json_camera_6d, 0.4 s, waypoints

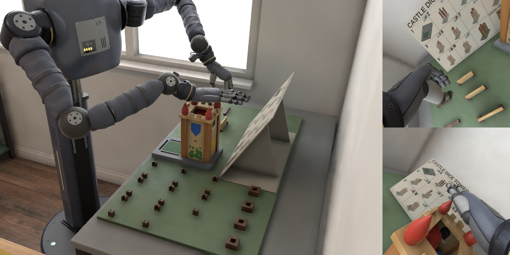R 104 -46 1323, 45 76 47, 89 -44 -14, 29, tips 56 104 74, 27 143 97, 4 154 102, -17 145 98, -40 123 86. L 116 -137 1602, -2 88 48, -91 -22 36, 16, tips 15 -31 125, 21 -62 125, 4 -62 125, -13 -63 122, -28 -65 109. Base. Camera 784, 2 -88 -48
{"right": {"position": [0.104, -0.046, 1.323], "rotation": [-0.098, -0.482, 0.871, 0.887, -0.439, -0.144], "gripper": 0.029, "thumb": [0.056, 0.104, 0.074], "index": [0.027, 0.143, 0.097], "middle": [0.004, 0.154, 0.102], "ring": [-0.017, 0.145, 0.098], "little": [-0.040, 0.123, 0.086]}, "left": {"position": [0.116, -0.137, 1.602], "rotation": [-0.424, 0.428, -0.798, -0.905, -0.224, 0.361], "gripper": 0.016, "thumb": [0.015, -0.031, 0.125], "index": [0.021, -0.062, 0.125], "middle": [0.004, -0.062, 0.125], "ring": [-0.013, -0.063, 0.122], "little": [-0.028, -0.065, 0.109]}, "base": [0.000, 0.000, 0.000]}

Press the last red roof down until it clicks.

{"right": {"position": [0.118, -0.043, 1.359], "rotation": [-0.045, -0.483, 0.874, 0.890, -0.416, -0.184], "gripper": 0.030, "thumb": [0.056, 0.104, 0.074], "index": [0.027, 0.143, 0.097], "middle": [0.004, 0.153, 0.102], "ring": [-0.017, 0.144, 0.098], "little": [-0.040, 0.122, 0.086]}, "left": {"position": [0.117, -0.136, 1.602], "rotation": [-0.424, 0.428, -0.798, -0.905, -0.225, 0.361], "gripper": 0.016, "thumb": [0.015, -0.031, 0.124], "index": [0.021, -0.063, 0.125], "middle": [0.004, -0.062, 0.125], "ring": [-0.013, -0.063, 0.122], "little": [-0.028, -0.065, 0.109]}, "base": [0.000, 0.000, 0.000]}
